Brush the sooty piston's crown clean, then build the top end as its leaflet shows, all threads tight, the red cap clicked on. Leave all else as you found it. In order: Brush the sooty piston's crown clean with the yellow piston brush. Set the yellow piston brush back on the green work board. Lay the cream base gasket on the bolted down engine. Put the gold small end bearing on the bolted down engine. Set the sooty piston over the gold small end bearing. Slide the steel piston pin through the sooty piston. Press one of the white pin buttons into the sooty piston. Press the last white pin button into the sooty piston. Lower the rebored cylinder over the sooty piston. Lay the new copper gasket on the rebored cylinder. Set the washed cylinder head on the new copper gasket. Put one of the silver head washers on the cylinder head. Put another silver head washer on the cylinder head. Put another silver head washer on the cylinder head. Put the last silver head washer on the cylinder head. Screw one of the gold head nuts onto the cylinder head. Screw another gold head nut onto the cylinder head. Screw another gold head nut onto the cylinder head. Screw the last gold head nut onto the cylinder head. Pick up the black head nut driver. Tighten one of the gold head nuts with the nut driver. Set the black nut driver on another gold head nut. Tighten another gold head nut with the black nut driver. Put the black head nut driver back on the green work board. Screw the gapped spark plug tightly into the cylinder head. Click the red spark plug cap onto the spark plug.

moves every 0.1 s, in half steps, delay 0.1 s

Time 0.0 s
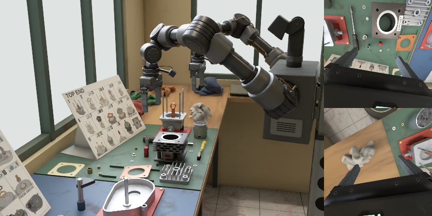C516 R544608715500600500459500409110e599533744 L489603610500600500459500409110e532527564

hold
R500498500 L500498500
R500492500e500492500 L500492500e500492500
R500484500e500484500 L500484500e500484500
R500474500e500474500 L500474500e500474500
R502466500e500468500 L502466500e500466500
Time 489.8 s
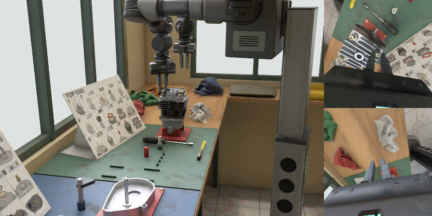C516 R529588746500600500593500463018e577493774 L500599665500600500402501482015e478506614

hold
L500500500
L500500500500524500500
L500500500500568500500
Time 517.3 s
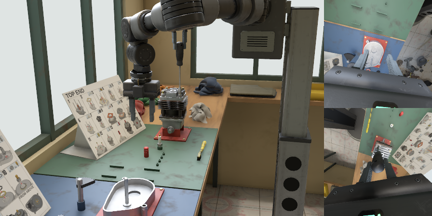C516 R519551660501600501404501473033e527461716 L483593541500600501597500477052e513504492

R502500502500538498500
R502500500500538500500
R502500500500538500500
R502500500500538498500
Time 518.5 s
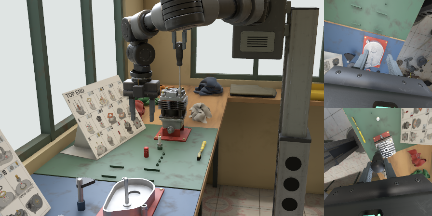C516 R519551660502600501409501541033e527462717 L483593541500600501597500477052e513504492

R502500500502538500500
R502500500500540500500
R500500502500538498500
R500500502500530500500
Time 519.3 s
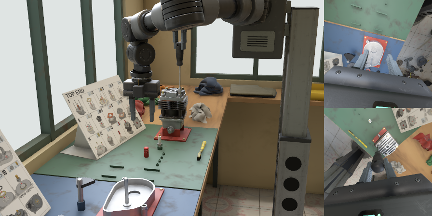C516 R519551660502600500430501571033e528460717 L483593541500600501597500477052e513504492

R500500500500514500500
R500500500500514500500
R500500500500514500500
R500498500500514500500
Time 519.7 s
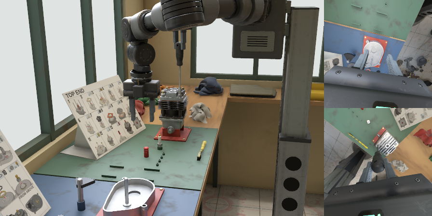C516 R519551660502600500436501577033e528461717 L483593541500600501597500477052e513504492

R500498500500516500500
R500498500500516500500
R500498500500516500500
R500498500500514500500
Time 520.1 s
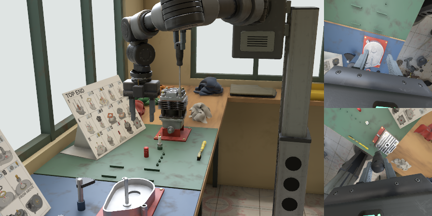C516 R519551660502600500443501582033e528461717 L483593541500600501597500477052e513504492

R500498500500514500500
R500498500500516500500e504494498
R500498500500516500500
R500498500500516500500
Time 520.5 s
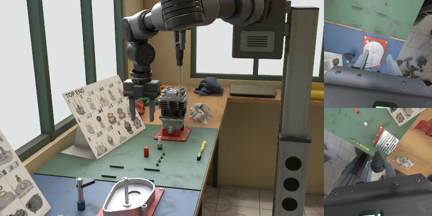C516 R519551660502600500449501586033e528461717 L483593541500600501597500477052e513504492

R500498500502514500500
R500498500500516500500
R500498500500516500500
R500498502500516500500
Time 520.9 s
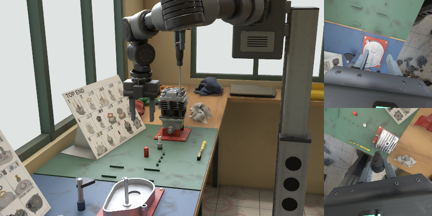C516 R519551660502600500456501590033e528461717 L483593541500600501597500477052e513504492

R500498500500514500500
R500498500500516500500
R500498500502516500500
R500498500500516500500
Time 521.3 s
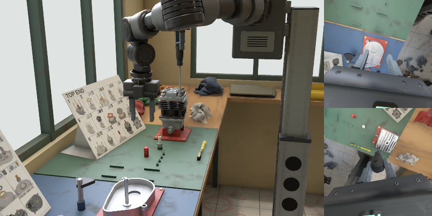C516 R519551660502600500463501593033e528461718 L483593541500600501597500477052e513504492

R500498502500516500500
R500500500500498498500
hold
hold
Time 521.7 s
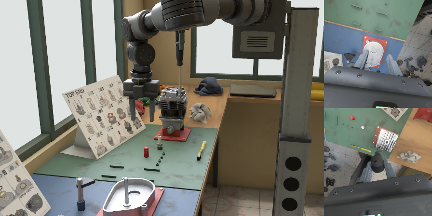C516 R519551660502600500466501594033e528461718 L483593541500600501597500477052e513504492

R502498500500500500500
hold
hold
R502498500500496500500
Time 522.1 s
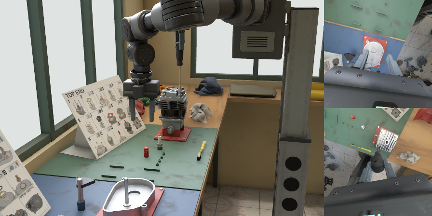C516 R519551660502600500466501594033e528461717 L483593541500600501597500477052e513504492

R500496500500494500500
R500494500
R500490500500498500500
R502490500500498500500
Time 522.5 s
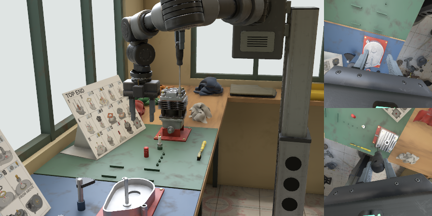C516 R519550660502600500463501593033e528460717 L483593541500600501597500477052e513504492

R502490500
R502492500500498500500
R500492500
hold
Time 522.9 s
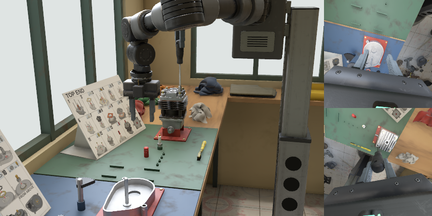C516 R519549660502600500462501592033e529460717 L483593541500600501597500477052e513504492

hold
hold
R500492502
R497484506500498502500
R488482519502488502500
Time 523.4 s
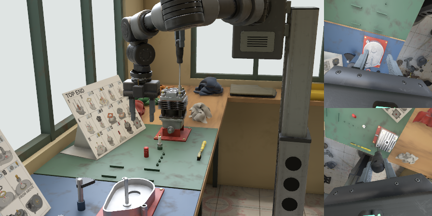C516 R519548660502600500462501592033e530458718 L483593541500600501597500477052e513504492

R475486537506476501500
R459494560510464501500e516482514
R449498573512456501500e525468509
R449498571512456503500e523468507
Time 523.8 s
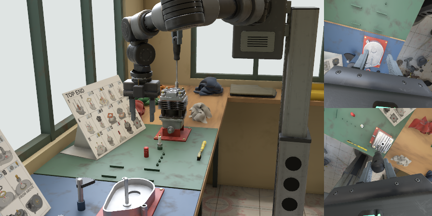C516 R515545666501600503450498587033e531457720 L483593541500600501597500477052e513504492

R459498560510464503500e515482506
R473502537506476503500e505496507
R486508520504486500500
R495506507
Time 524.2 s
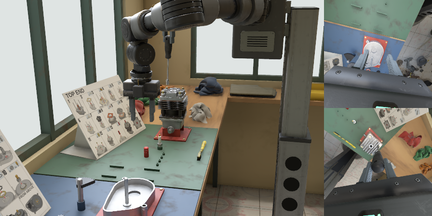C516 R506546677498600509430492571033e534453721 L483593541500600501597500477052e513504492

hold
hold
hold
R500504500500502500500
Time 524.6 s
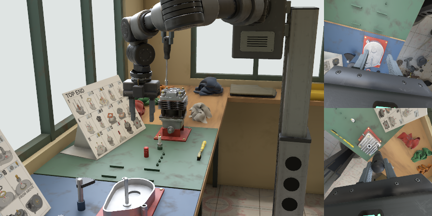C516 R506547678498599510429491570033e534453721 L483593541500600501597500477052e513504492

R500508500
R500512498500504498500
R500510498
R500508498
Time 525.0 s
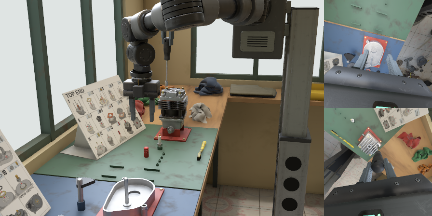C516 R506548678499599510430492571033e533455721 L483593541500600501597500477052e513504492

R500504500502502500500
R502502500
hold
R502502500
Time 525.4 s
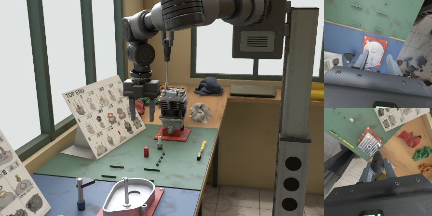C516 R506549678499599511431491572033e533455720 L483593541500600501597500477052e513504492

hold
R500502502
R500500504500502500500
R500500504
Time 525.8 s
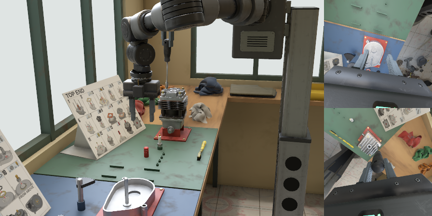C516 R506550678499599511431492572033e532455720 L483593541500600501597500477052e513504492

R499500506500502502500
R499500506500502502500
R497500506500504502500
R497500506
